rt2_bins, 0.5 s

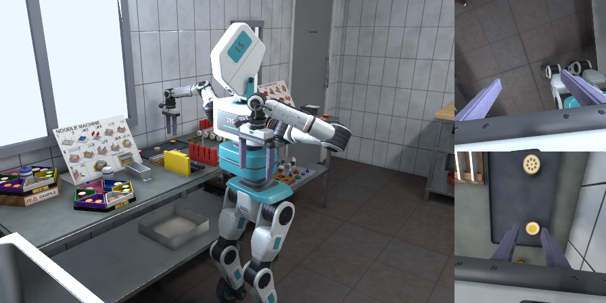R -32 -798 948, 1 0 -100, 11 -99 0, 47. L 300 319 1106, 0 0 -100, 0 -100 0, 128. Base. Camera 1223 1250 1626, -61 -72 -32, -76 65 0

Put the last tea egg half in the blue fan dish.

0 122 122 110 129 129 126 162 128 128 128 128 128 128 0 128 128 128
